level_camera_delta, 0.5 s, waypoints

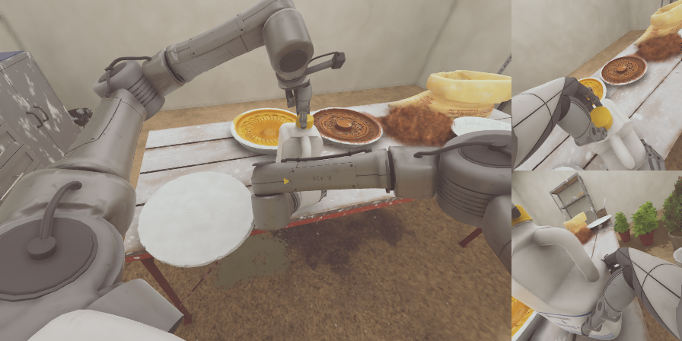R 137 464 472, -2 50 87, 100 1 1, 104, tips 8 -13 132, 25 112 134, 7 110 135, -11 110 131. L 130 288 529, 22 97 -3, -12 -1 -99, 38, tips 14 -23 134, 27 -79 136, 6 -77 135, -11 -46 60. Camera 558, 0 67 74, 100 0 0

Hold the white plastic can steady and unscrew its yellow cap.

R500501500500500499489t494527501i499474504m499477500r500492501 L503501499499447500485t501480495i498512497m501507498r500499500
